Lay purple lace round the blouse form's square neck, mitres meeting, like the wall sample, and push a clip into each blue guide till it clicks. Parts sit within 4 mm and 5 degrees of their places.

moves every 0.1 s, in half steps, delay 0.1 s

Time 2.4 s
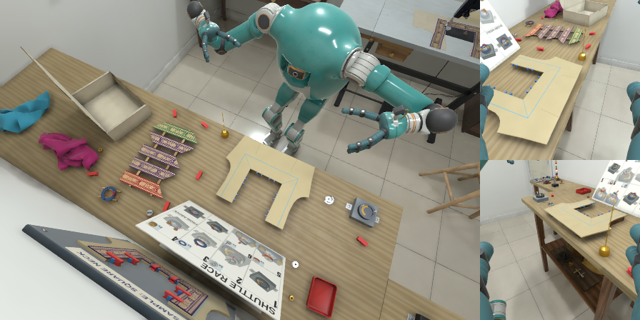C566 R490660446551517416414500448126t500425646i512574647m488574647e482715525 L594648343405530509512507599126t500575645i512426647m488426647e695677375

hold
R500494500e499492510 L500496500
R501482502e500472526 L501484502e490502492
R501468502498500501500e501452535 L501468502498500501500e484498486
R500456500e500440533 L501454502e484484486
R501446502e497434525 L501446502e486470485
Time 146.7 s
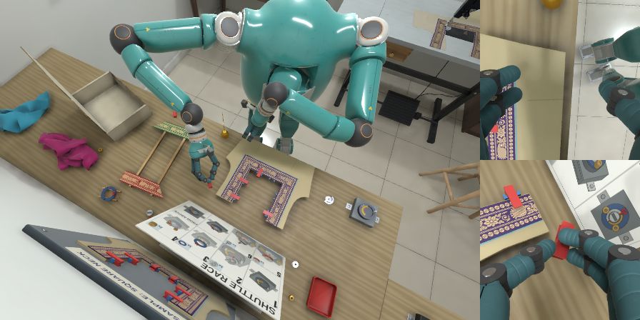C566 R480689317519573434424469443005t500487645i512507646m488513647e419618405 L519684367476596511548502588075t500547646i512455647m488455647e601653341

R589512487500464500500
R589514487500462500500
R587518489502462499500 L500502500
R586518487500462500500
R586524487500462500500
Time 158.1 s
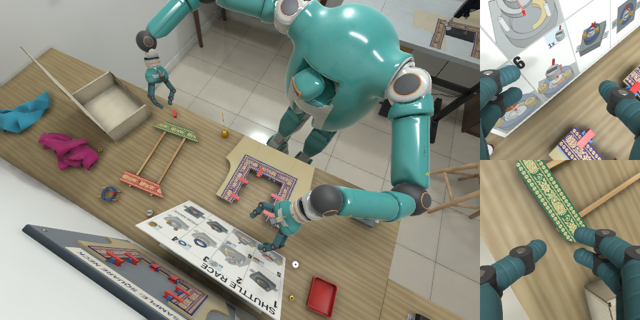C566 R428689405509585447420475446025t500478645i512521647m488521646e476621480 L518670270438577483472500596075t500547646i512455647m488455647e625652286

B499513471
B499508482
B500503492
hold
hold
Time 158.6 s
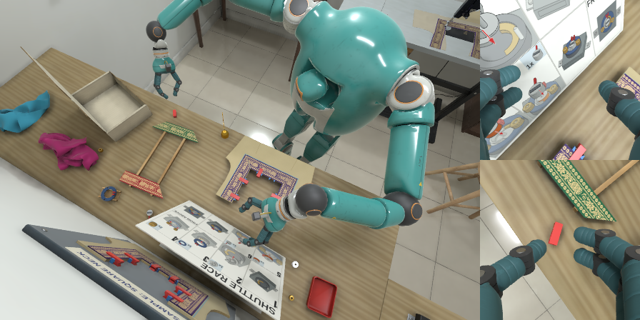C566 R431689415505585447416475452025t500478645i512521647m488521646e488621487 L510670273437577488480500598075t500547646i512455647m488455647e617652280

hold
hold
R507510495
R511524489500498500500
R518538480
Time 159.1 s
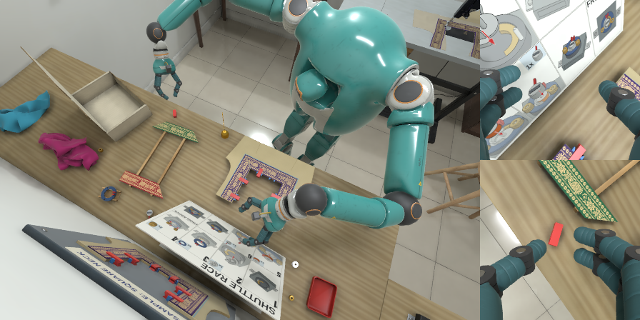C566 R432691414505585447416475452025t500478645i512521647m488521646e487621487 L510670273437577487480500598075t500547646i512455647m488455647e617652280

R523544474500496500500
R521540478
R514528485500498500500
R507514495
R502506498
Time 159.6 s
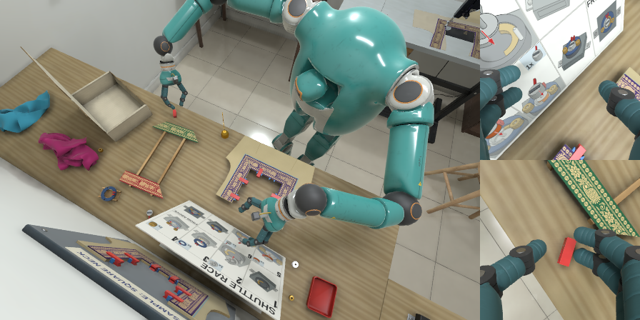C566 R436700409507585447417475450025t500478645i512521647m488521646e486625485 L510670273437577487480500598075t500547646i512455647m488455647e617652280

hold
hold
R493510491t500502500i500497500m500498500
R486520480i500497499
R483528474i500498500
R481530476t500502500i500498500m500498500
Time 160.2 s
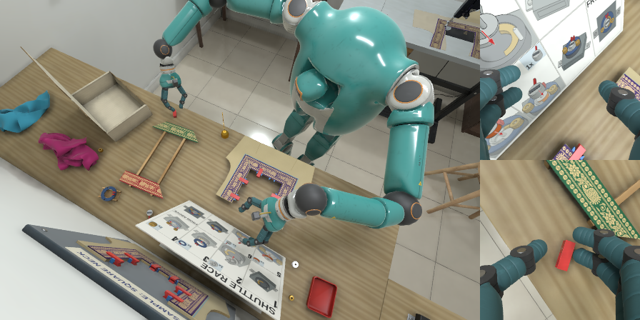C566 R435703407507585447417475450023t500479645i512520647m488520646e485627483 L510670273437577487480500598075t500547646i512455647m488455647e617652280

R488528484t500499500i500501500m500501500
R495524493t500503499i500498499m500498499
R498520498t500500501i500500501m500500501
R500520498i500500501
Rt500499501m500500501
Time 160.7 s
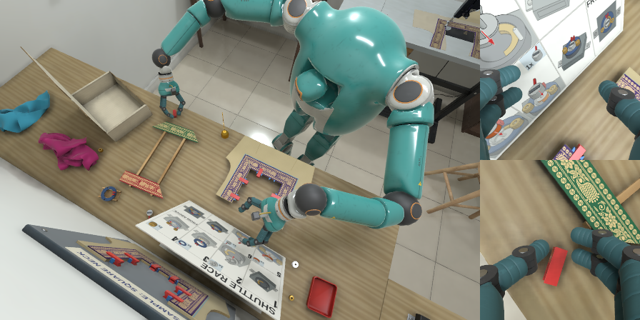C566 R433710403507585447417475450019t500482645i512518646m488518646e483633477 L510670273437577487480500598075t500547646i512455647m488455647e617652280

hold
Rt500504500i500495499m500495499
Rt500505500i500494499m500494499
hold
Rt500505500i500495500m500495500
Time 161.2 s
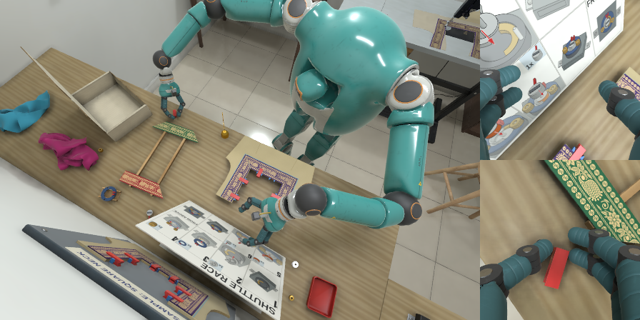C566 R432711403507585447417475450012t500485645i512515646m488515646e483634477 L510670273437577488480500598075t500547646i512455647m488455647e617652280

R500502500i500496500m500496500
Rt500502499i500499499m500499499
Rt500504498i500498499m500496498
Rt500507497i500497498m500494497
R498498500t500503498i500499499m500496498
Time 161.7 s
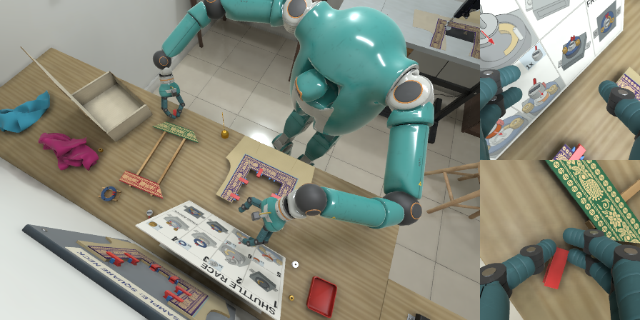C566 R433711403507585447417475450007t500488645i512511646m488514646e483634477 L510670273437577488480500598075t500547646i512455647m488455647e617652280

R500486500t500501500i500500501m500496499
R500472500i500501501e500478504
R500464500
R500466500t500503499
R500482500
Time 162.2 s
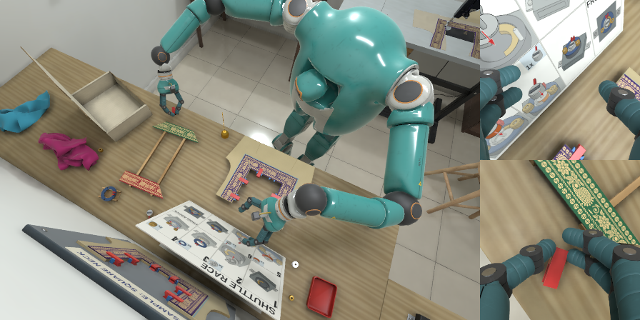C566 R433705403507585447417475450007t500487645i512510646m488513646e483630478 L510670273437577487480500598075t500547646i512455647m488455647e617652280

hold
hold
R500498500
E501500
E517500
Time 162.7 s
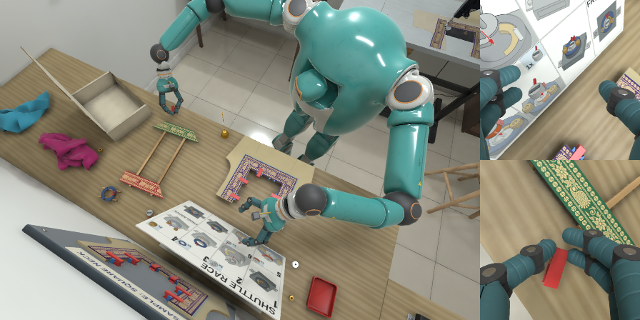C566 R432704403507585447417475450007t500488645i512510646m488513646e484629478 L510670273437577487480500598075t500547646i512455647m488455647e617652280

E545500
E579500
E608500
E627500
E631500
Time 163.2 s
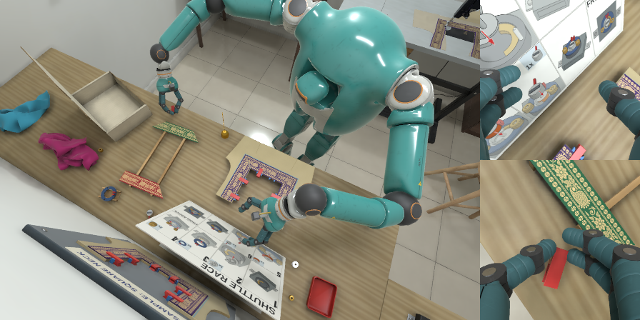C566 R432704403507585447417475450007t500488645i512510646m488513646e484629478 L510670273437577487480500598075t500547646i512455647m488455647e617652280

E620500
E594500
E559500
hold
hold
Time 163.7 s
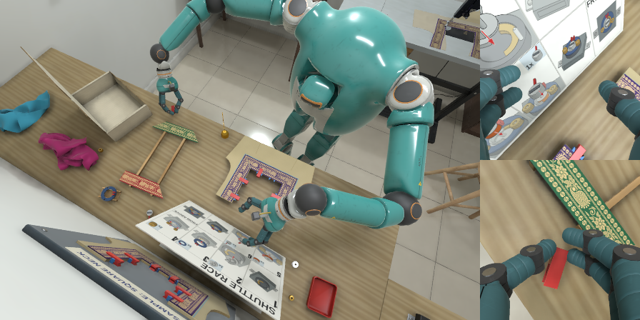C566 R432704403507585447417475450007t500488645i512510646m488513646e484629478 L510670273437577487480500598075t500547646i512455647m488455647e617652280

hold
hold
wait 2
R507486493
R517466485500504500500
R528442476500508500500
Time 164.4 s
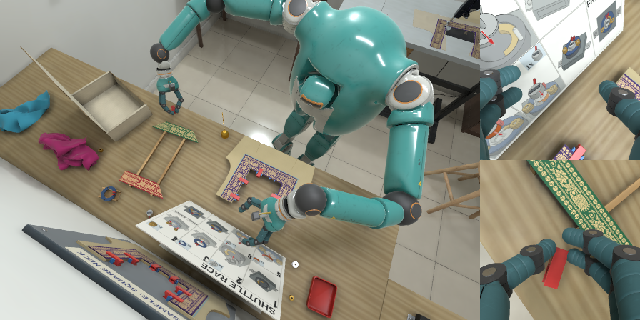C566 R433702402506585447417475450007t500488645i512510646m488513646e484628479 L510670273437577487480500598075t500547646i512455647m488455647e617652280

R537424468500510500500
R543414462500510500500
R548412459500510500500e509448511
R553416453500512500500e508452505
R559422447499512498500e506460499
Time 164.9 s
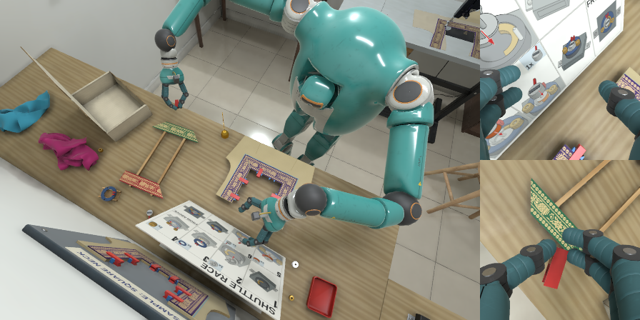C566 R444680393501585447413475459007t500488645i512510646m488513646e486616483 L510670273437577488480500598075t500547646i512455647m488455647e617653280

R564430444499512498500e503464489
R569440441499512498500
R573452436499512498500
R576458432499512498500
R579468430500512500500
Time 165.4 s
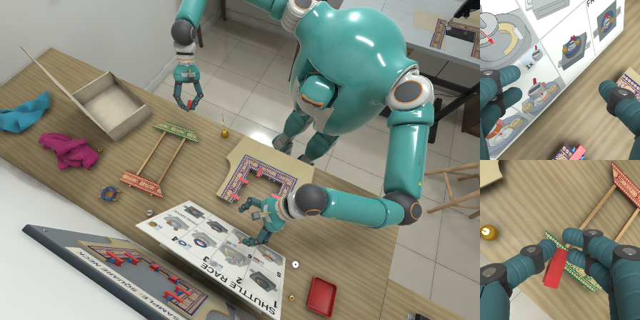C566 R463663377495584447408475469007t500488645i512510646m488513646e487607480 L510670273437577488480500598075t500547646i512455647m488455647e617652280

R581478429502512499500
R583486428501512497500e487480433
R582492426499512498500
R582498426500512500500
R583504428500512500500
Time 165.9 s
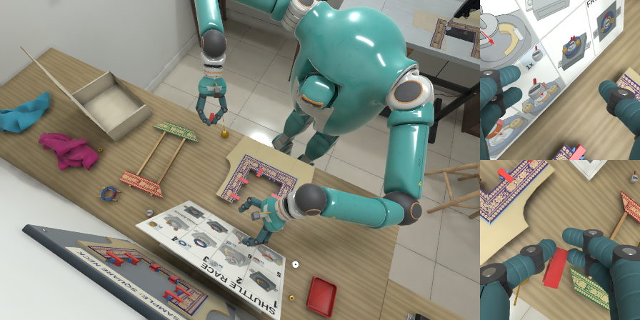C566 R485659357489585448405475479007t500488645i512510646m488513646e483602464 L510670273437577487480500598075t500547646i512455647m488455647e617652280

R583510428499512498500
R583516428499512498500e506494395
R579524430500514500500e513496391
R578532431500514500500e521506389
R574542433500512500500e526518393
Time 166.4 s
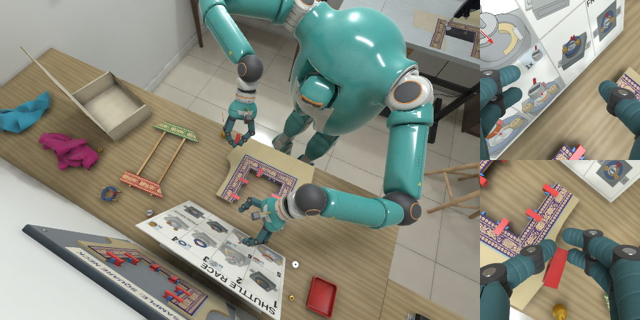C566 R507663337483585450404475491007t500488645i512510646m488513646e484601436 L510670273437577487480500598075t500547646i512455647m488455647e617653280

R572552437500512500500e532528396
R567566440500514500500e535538401
R562570443497514499500e540544408
R557578451498512501500i500499499m500495498e541552418
R553584456500510500500i500499500e544558426
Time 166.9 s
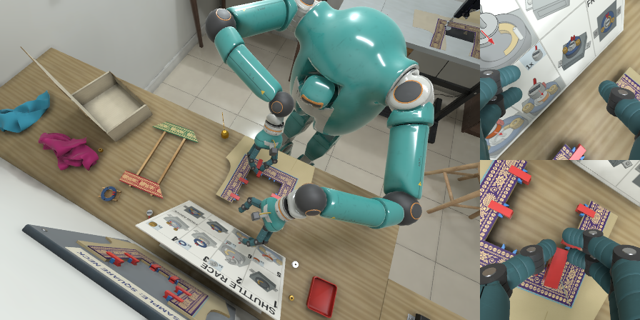C566 R525680321477585452403475503007t500488645i512510646m488513646e493609408 L510670273437577488480500598075t500547646i512455647m488455647e617652280

R548584459500510500500e546558434
R541582463500510500500e545560444
R530562472498508501500t500504499i500499500e537546461
R520542483t500505498i500498499m500494498
R511522491499502498500t500504499i500499500
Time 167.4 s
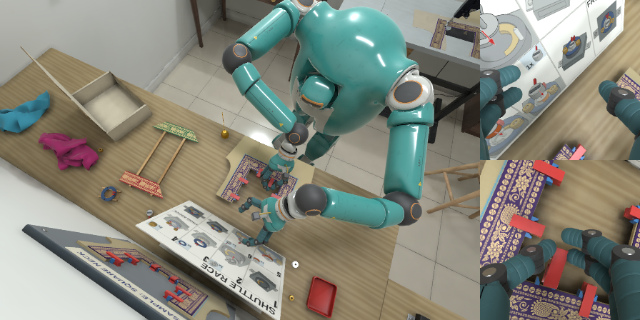C566 R536700311472584454404474511006t500488645i512509646m488513646e505624391 L510670273437577487480500598075t500547646i512455647m488455647e617652280

R503506498t500502499i500501500m500496499
R500498500500500500500
hold
R500502500m500495498
R494510501499500503500
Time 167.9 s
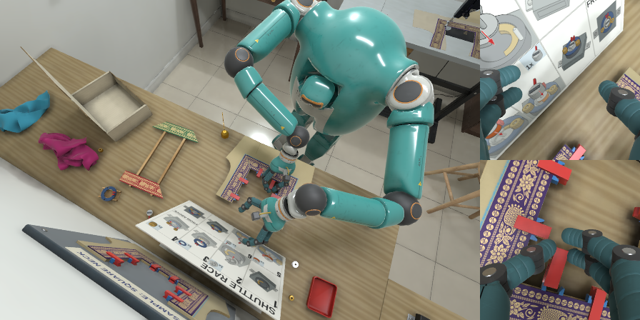C566 R537701311472584454404475512006t500488645i512510646m488513647e506626390 L510670273437577487480500598075t500547646i512455647m488455647e617652280

R490518504
R494518509501500502500
R498512513501500502500
R505506516
R509502518
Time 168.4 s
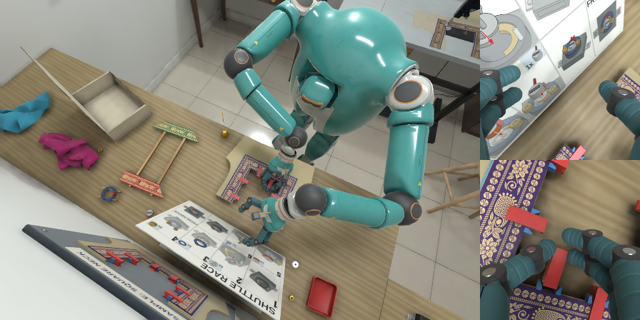C566 R536705313471584454404473512006t500488645i512510646m488513646e506628390 L510670273437577488480500598075t500547646i512455647m488455647e617652280

R508500516
R509500515
R508502514e502494499
R506502510m500497499
R503500505t500501500m500499500
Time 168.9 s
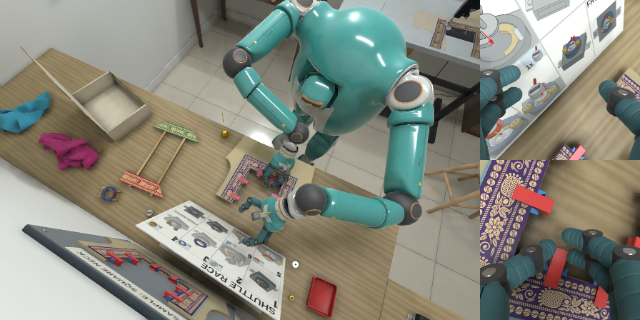C566 R538705317470584454405473512006t500488645i512510646m488513646e505628391 L510670273437577487480500598075t500547646i512455647m488455647e617652280

Rt500499500i500501500m500501500
Rt500497500i500503500m500502500
R500500500t500496500i500504500m500503500
Rt500495500i500505500m500504500
Ri500505500m500503500
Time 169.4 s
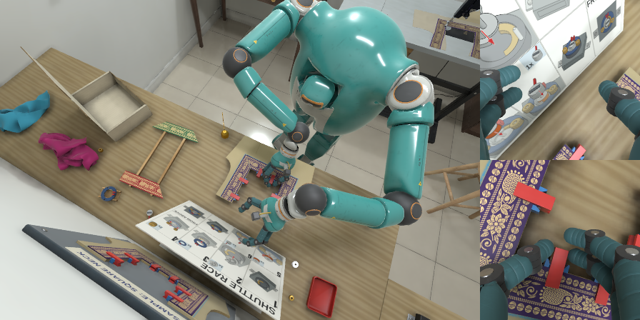C566 R538705317470584454405473512012t500485645i512513646m488515647e505628391 L510670273437577487480500598075t500547646i512455647m488455647e617652280

Rt500497500i500504501
R499500498i500503501
R493500488
R488498477
R486498478503504498500i500501500
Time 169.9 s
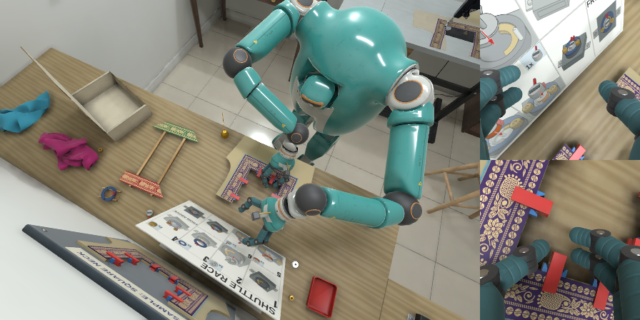C566 R537705316470584455405473512019t500481645i512517647m488518647e505628391 L510670273437577487480500598075t500547646i512455647m488455647e617652280

R491498485507506496500
R493500493512512493500
R492502498519518488500
R493502500523520484500
R493502500523520481500
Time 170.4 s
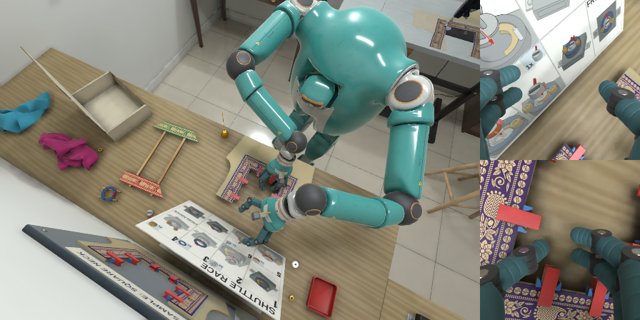C566 R534705313472591468404478519020t500481645i512518647m488518647e508628389 L510670273437577487480500598075t500547646i512455647m488455647e617652280

R491502501522522482500
R492504502522522482500
R492504502522522479500
R491504501520522479500
R489504502517522478500t500503499i500497499m500497499
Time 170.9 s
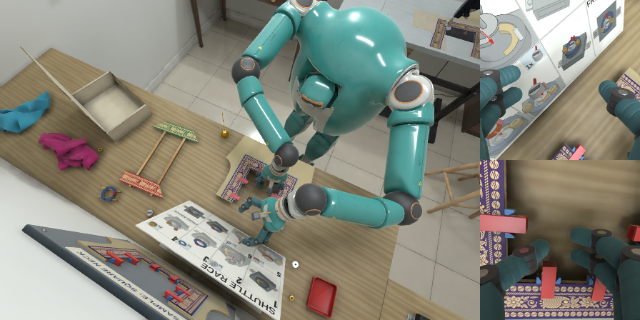C566 R532707314486599493407490535020t500481645i512518647m488518647e512632386 L510670273437577487480500598075t500547646i512455647m488455647e617652280

R489504502515520479500t500502500i500498500m500498500
R494502501513514483500t500503499i500498499m500498499
R497502502510510489500t500505498i500496499m500496499
Rt500501500i500499500m500499500
Rt500503500i500498500m500498500
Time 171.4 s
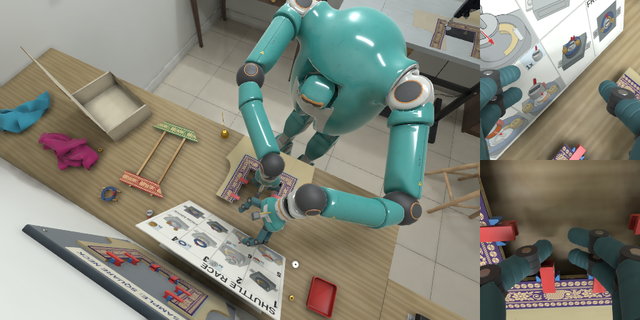C566 R531707315502600506412499548012t500485644i512515646m488515646e516636384 L510670273437577487480500598075t500547646i512455647m488455647e617652280

Rt500505499i500496499m500496499
Rt500498501i500501501m500502501
Ri500502501
hold
R502500503e494492501
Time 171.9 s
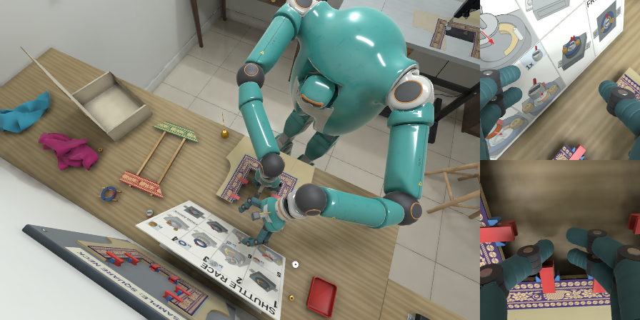C566 R531707315501600506412498548013t500485645i512515646m488515646e516636384 L510670273437577487480500598075t500547646i512455647m488455647e617652280

R505500509
R506500513
R507498512
R506500510
R506502510499500498500
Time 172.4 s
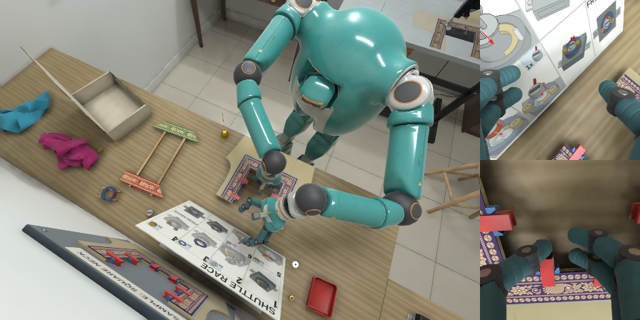C566 R533707317501600506412498548015t500483645i512515647m488516647e513635385 L510670273437577487480500598075t500547646i512455647m488455647e617652280

R506502510
R509504511
R511504510
Rt500499500
R508504509
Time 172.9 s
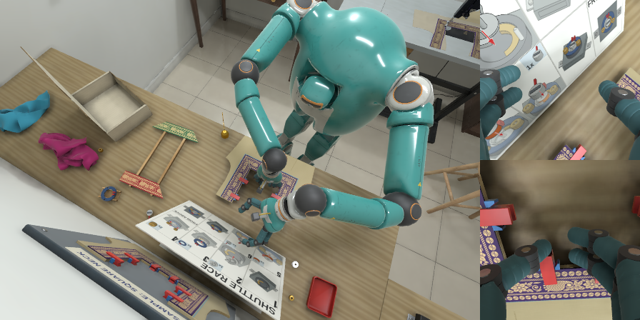C566 R533707318501600504412499548015t500483645i512515647m488516647e511634386 L510670273437577488480500598075t500547646i512455647m488455647e617652280

hold
hold
R508504514
R512506519t500500501
R511506519m500501500
Rt500500501
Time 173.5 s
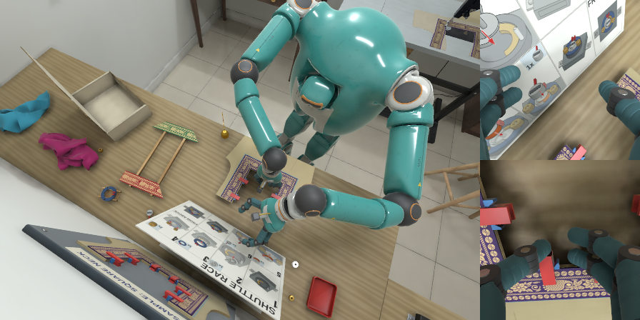C566 R533707318501600504413499549015t500483645i512515647m488514646e511634387 L510670273437577488480500598075t500547646i512455647m488455647e617653280

hold
Rm500503501
R511506514 L504496502
R506504506m500504501 L514496501
R501502497 L533498496
R496494493 L556498489
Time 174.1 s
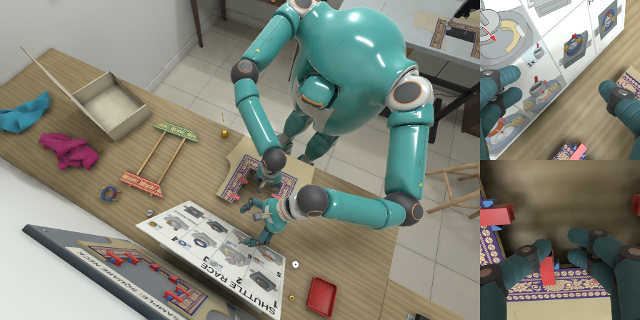C566 R533707318502600505413499549015t500483646i512515647m488515646e511635387 L512670273437577488480500598075t500547646i512455647m488455647e618653280

R495480491 L575498485
R498456492 L585498481
R498436497t500496499i500504500m500503500 L582500480
R500418500t500488499i500513500m500510500e496450500 L562500486
R500408500t500480500i500520500m500518500e498444501 L540500492
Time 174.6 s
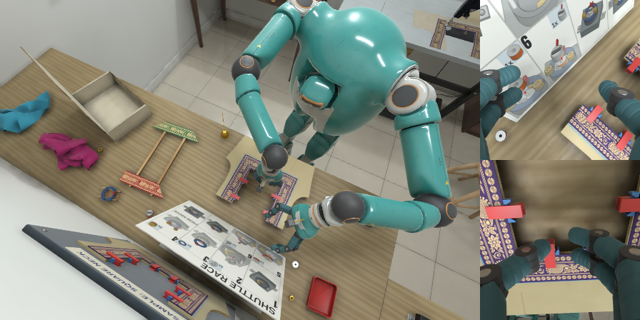C566 R532696317502600505412499548019t500481646i512517647m488519647e512630386 L532670268437576487480500598075t500547646i512455647m488455647e638651278

R500404500t500475500i500526500m500524500e500444500 L518500496
R500410500t500480500i500520500m500520500 L506504499
R500430500
R500452500
R500478500
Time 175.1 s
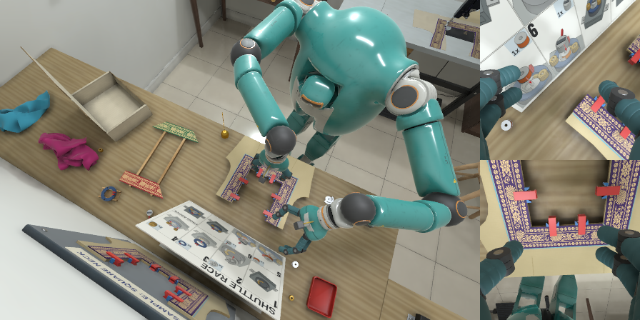C566 R532674317502600505412499548072t500454646i512544647m488544647e511617386 L536670268437577487480500598075t500547646i512455647m488455647e644650279

hold
Ri500501500
hold
R500500500
hold
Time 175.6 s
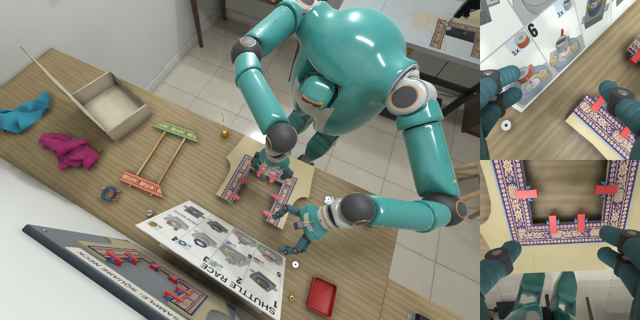C566 R532672317502600505412499548074t500453646i512545647m488545647e512615386 L536670268437577487480500598075t500547646i512455647m488455647e644650279

hold
hold
L500500500
hold
hold
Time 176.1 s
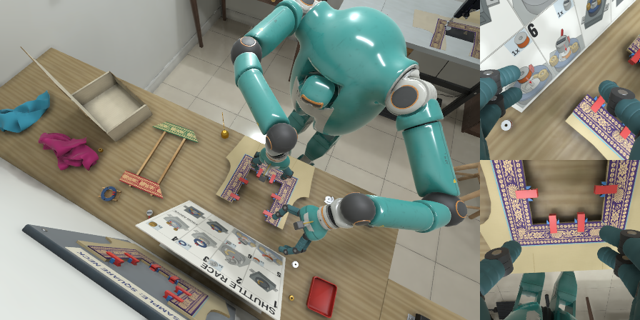C566 R532672317502600505412499548074t500453646i512545647m488545647e512615386 L536670268437577487480500598075t500547646i512455647m488455647e644650279

done
